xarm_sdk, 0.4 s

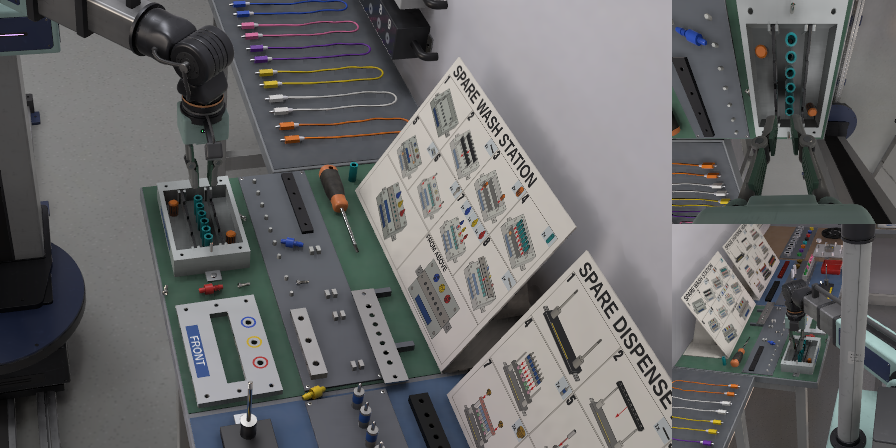R 490 420 88, 0 0 -100, 6 -100 0, 17. Base. Camera 1760 216 1137, -71 25 -66, 25 96 9
arm.set_servo_cartesian([489.5, 420.0, 88.5, -179.8, 0.0, 3.2])
arm.set_gripper_position(150)
base.move(0.0, 0.0, 0.0)

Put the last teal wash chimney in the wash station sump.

arm.set_servo_cartesian([472.7, 506.7, 85.8, -179.8, 0.0, 26.2])
arm.set_gripper_position(212)
base.move(0.1, 0.0, 0.0)
